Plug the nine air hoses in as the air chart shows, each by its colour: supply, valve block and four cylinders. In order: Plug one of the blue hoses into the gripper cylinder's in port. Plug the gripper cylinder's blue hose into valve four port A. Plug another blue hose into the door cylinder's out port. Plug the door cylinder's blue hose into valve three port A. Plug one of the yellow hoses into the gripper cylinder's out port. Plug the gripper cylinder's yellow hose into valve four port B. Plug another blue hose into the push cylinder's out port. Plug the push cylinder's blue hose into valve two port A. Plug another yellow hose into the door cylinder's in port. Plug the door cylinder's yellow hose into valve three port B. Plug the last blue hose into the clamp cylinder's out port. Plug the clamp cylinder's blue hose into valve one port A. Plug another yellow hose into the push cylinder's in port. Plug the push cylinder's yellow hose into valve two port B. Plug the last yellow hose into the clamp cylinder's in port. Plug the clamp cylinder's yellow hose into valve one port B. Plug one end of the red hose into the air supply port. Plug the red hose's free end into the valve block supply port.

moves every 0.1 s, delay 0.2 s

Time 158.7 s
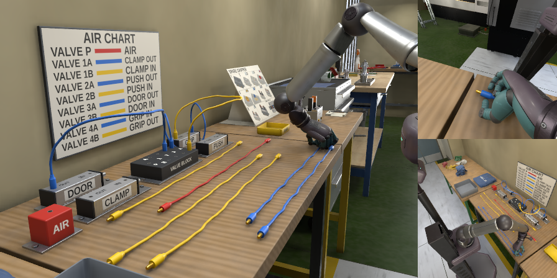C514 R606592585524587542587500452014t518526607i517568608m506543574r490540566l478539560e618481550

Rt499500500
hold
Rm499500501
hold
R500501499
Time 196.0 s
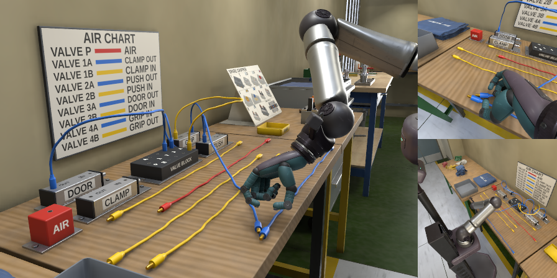C514 R530581423482587454408501539015t517527606i517568607m507544574r490540567l479539560e576489511

R496512487
R497512489501501500500
R497512494500501500500
R498512498
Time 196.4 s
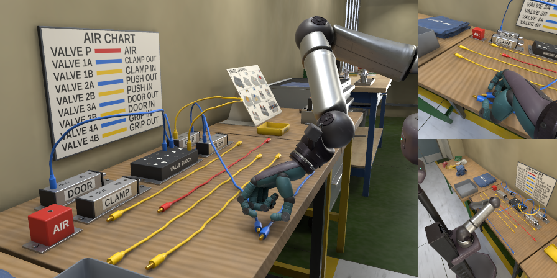C514 R528585418481587455408500540015t517527606i517568607m507544574r490540567l479539560e572494506

R496508502
R494504503
R493503504
R494503503
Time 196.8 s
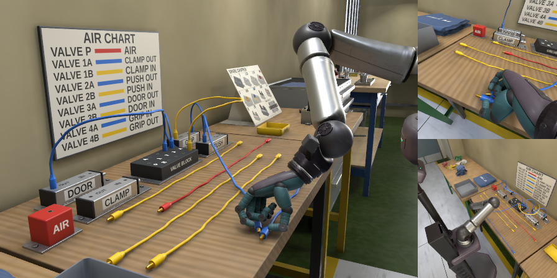C514 R526590417480587456409500540015t517527606i517568607m507544574r490540567l479539560e570497504

R497504502
R500504501
R501504501
Rm499499501
